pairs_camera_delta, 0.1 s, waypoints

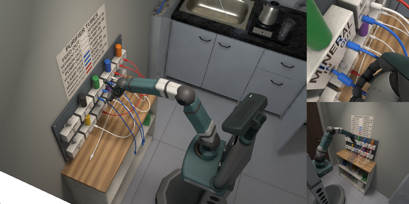R -286 8 1762, -66 68 31, 21 -23 95, 0, tips 18 44 107, 18 59 108, 7 45 62. Base. Camera 2517, 6 -59 -80

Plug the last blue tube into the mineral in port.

position x=-2 y=-7 z=+2 rotation rx=+0.1 ry=+0.1 rz=+0.1 thumb thumb_x=+1 thumb_y=+9 thumb_z=-5 index index_x=+2 index_y=-7 index_z=-3 middle middle_x=+0 middle_y=+0 middle_z=+1 | base forward=+0 left=+0 turn_left=+0.0
